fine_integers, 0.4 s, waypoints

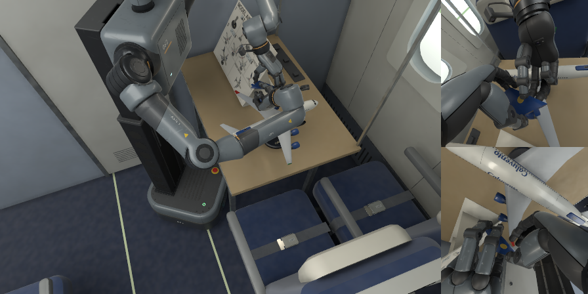R 404 84 1076, -61 78 -14, -11 -26 -96, 22, tips 16 28 124, 25 66 125, 6 66 125, -13 40 66. L 418 117 1070, -15 -11 -98, -96 23 13, 65, tips 16 -6 123, 27 -85 125, 6 -91 124, -13 -42 58. Base. Camera 530 -736 1939, -20 51 -84, 96 27 -6
40404,8353,107605,-17201,-3603,6728,2200,1626,2782,12399,2529,6644,12453,560,6618,12485,-1310,4011,6643,41762,11719,107038,18402,-23106,-171,6542,1642,-579,12325,2700,-8465,12475,560,-9077,12433,-1348,-4236,5820,0,0,0

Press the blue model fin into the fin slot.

39793,9178,107632,-17194,-3605,6728,2190,1636,2765,12399,2511,6654,12451,560,6627,12482,-1331,4020,6595,41756,11717,107021,18398,-23103,-167,5182,1684,-1264,12328,2717,-8446,12475,560,-8429,12413,-1335,-4240,5811,-1,-1,2
